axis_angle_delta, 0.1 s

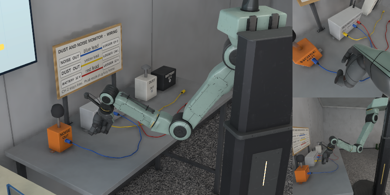R 445 513 98, -8 51 -86, 74 -55 -39, 17, tips 22 31 128, 23 82 131, 8 52 90, -14 48 80. Base. Camera -1298 892 1120, 85 -31 -42, -35 -94 0

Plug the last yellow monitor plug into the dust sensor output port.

position: -1.1 -2.1 0.9; rotation: -0.53 -0.39 0.75 8.6; gripper: 1.7; thumb: 0.0 0.0 0.0; index: 0.0 0.0 0.0; middle: 0.0 0.0 0.0; ring: 0.0 0.0 0.0
base: 0.0 0.0 0.0
